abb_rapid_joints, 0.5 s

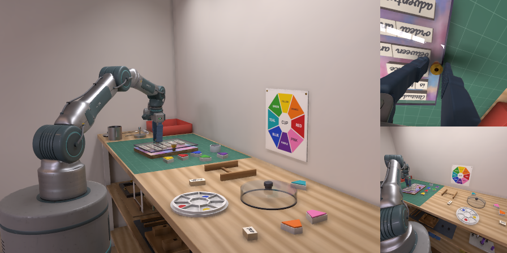R joints -41 55 53 5 67 43, 578 506 49, 0 11 -99, 6 99 11, 33. Torso joints 56. Base. Camera -107 -1209 414, 45 88 -16, 88 -46 -3
MoveAbsJ [-41.2,55.2,53.5,5.0,67.0,43.1], vmax, fine, tool0;
g_MoveTo 32.8;
Set_torso [56.1];
Set_base [0.0,0.0,0.0];

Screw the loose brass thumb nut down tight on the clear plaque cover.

MoveAbsJ [-41.1,57.8,48.2,5.7,76.4,-26.9], vmax, fine, tool0;
Set_base [0.1,-0.1,0.0];
